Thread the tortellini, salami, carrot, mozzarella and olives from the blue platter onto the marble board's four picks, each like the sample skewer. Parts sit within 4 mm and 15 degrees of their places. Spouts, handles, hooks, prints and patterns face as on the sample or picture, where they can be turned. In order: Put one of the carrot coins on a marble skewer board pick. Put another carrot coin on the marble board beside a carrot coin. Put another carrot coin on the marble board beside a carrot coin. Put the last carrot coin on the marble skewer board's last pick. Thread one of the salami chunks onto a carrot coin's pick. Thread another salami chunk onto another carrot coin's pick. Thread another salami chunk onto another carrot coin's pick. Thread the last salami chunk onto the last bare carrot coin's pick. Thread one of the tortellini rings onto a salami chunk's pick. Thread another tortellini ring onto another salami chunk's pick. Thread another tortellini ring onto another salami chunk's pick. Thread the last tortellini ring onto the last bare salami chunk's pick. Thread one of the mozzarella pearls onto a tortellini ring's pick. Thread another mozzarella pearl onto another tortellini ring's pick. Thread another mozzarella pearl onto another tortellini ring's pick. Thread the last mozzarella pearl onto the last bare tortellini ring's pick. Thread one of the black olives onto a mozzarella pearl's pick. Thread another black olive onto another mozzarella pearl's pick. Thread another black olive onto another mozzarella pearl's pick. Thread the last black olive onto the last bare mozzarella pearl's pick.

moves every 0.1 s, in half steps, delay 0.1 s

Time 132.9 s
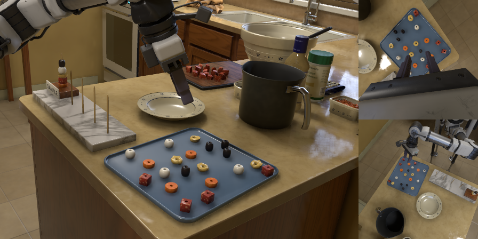C525 R504574432540591511528499404037e409551473

R507502546505446493500e511496495
R504502532503462495500e517506497
R502502518502478497500e508504498
hold
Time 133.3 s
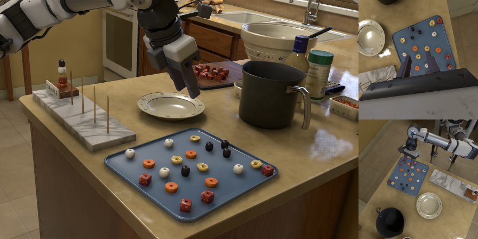C525 R505574441537589527560500420037e411550472

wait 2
R500500500
R497498501
R491500499
R482518497
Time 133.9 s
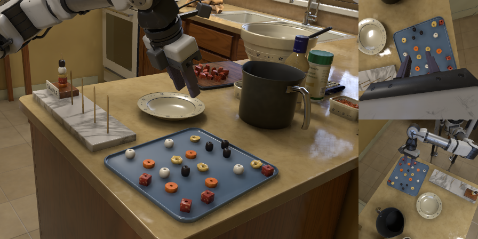C525 R505574441537588528561500421037e411550472

R478542497
R471564497
R466578496
R463584497
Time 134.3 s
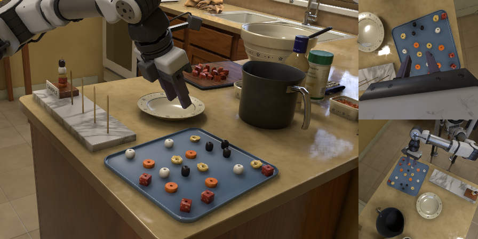C525 R501582441538588529561500421037e407553475

R463584497
R465578495
R466570496
R473552496e480528511
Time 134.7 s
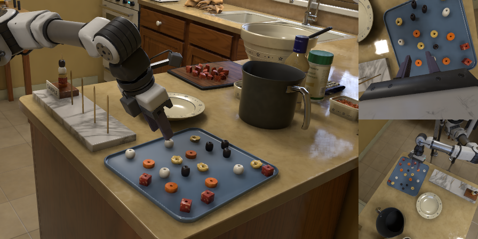C525 R493600440538588529561500421037e400561479

R482532497e490524508
R491514499e495512504
hold
R499500502
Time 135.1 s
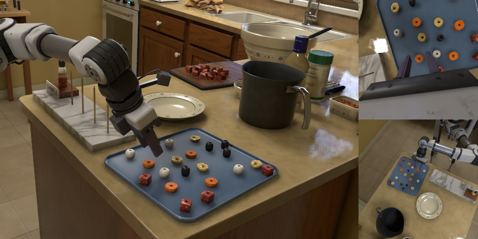C525 R489608440537588528561500421037e397566481

hold
R500500500
hold
R500506500500502500500
R500516500
R499526502
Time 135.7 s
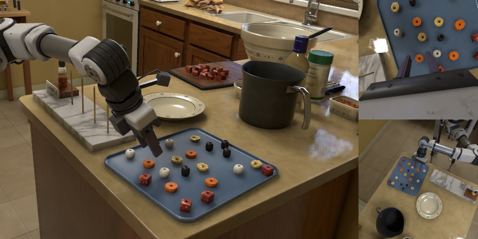C525 R489609440537588528560500420037e397566481

R500530500
R500528500
R500520500
R498512499500500500462
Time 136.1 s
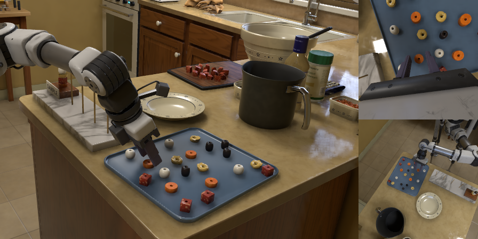C525 R488614440537588528560500420037e397569481

R500506500
R500504500
hold
hold
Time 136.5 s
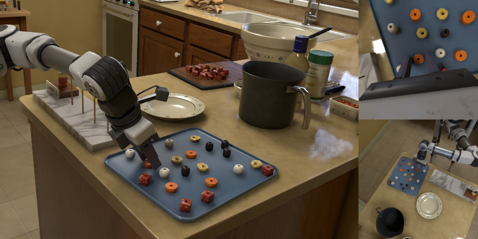C525 R488616440538588528560500420029e397570481

hold
hold
hold
R500478500
R498456503
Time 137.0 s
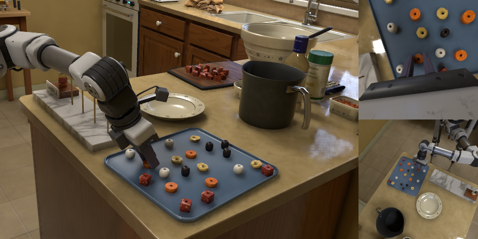C525 R488616440537588528560500420023e397570481

R484438516
R467430531502500501500
R447430546
R434436557
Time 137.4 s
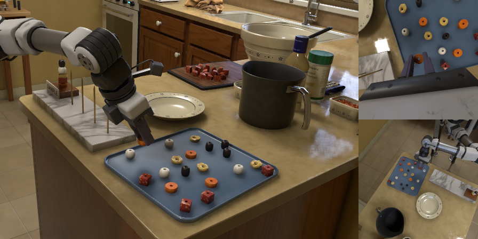C525 R483602444537588529560501420023e391565481

R429442560
R429444560e411514492
R429448560
R433456558
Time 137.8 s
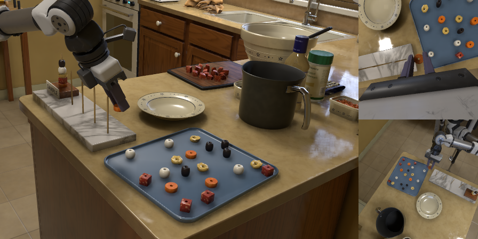C525 R468589457537588528560500420023e371566480

R447472546
R464488531
R484496516
hold
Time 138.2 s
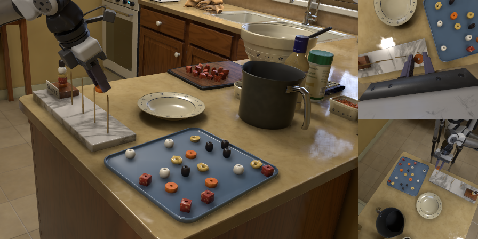C525 R458584466537588529560501420023e358569477

R500500500
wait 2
R507502505
R515504510
R518508512
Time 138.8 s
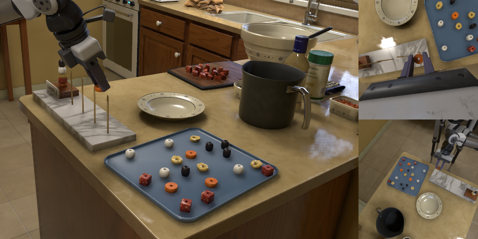C525 R458584466537588529560501420023e358569477

R516510511
R510512507
R503514502
R500516500
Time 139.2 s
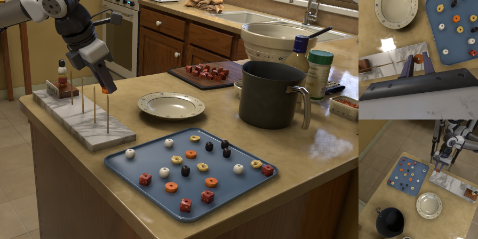C525 R461586469537588529560501420023e360570477

R500520500
R500536500
R500556500
R500570500497500501500
